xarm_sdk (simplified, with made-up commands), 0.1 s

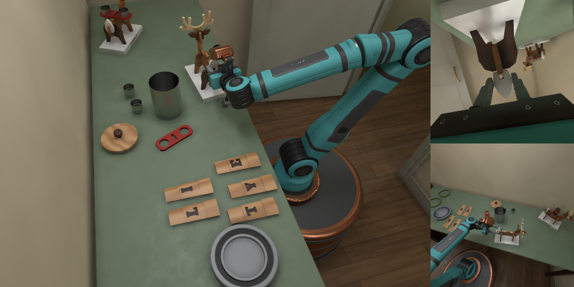R 356 -256 139, 9 -96 -26, 100 10 0, 39. Camera 628 664 894, -18 -60 -78, -96 29 0
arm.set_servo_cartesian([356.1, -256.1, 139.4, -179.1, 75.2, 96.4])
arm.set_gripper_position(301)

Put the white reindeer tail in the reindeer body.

arm.set_servo_cartesian([355.7, -255.9, 120.7, -178.9, 75.2, 96.7])
arm.set_gripper_position(226)
